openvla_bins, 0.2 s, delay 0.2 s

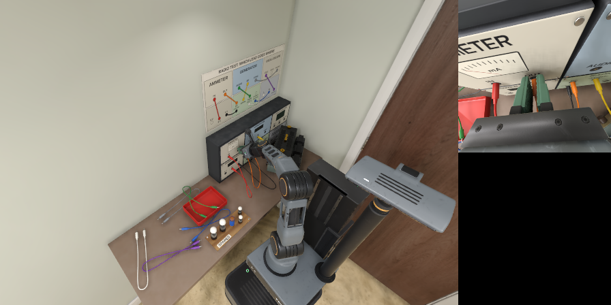R 69 -14 1251, -58 1 81, 71 -48 51, 11. Base. Camera 1039, 1 -73 -68

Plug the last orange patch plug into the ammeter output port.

128 128 128 128 128 128 0 128 128 128
